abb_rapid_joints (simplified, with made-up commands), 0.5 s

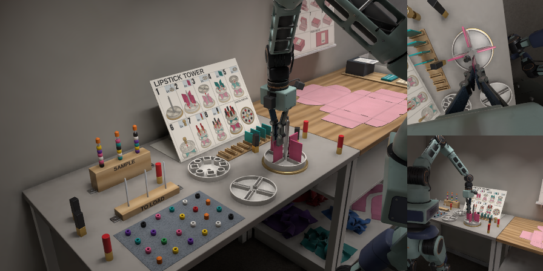R joints 0 47 -41 110 41 38 48, 410 -272 846, -3 -8 -100, -91 41 0, 3. Torso joints 369. Base. Camera 148 854 1408, 38 -82 -43, -91 -41 -3
MoveAbsJ [0.5,47.0,-41.4,109.9,41.3,38.3,48.3], v10, fine, tool0;
g_MoveTo 2.8;
Set_torso [369.3];
Set_base [0.0,0.0,0.0];

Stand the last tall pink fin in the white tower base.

MoveAbsJ [4.6,46.8,-38.7,109.2,43.2,39.1,44.9], v40, fine, tool0;
g_MoveTo 0.0;
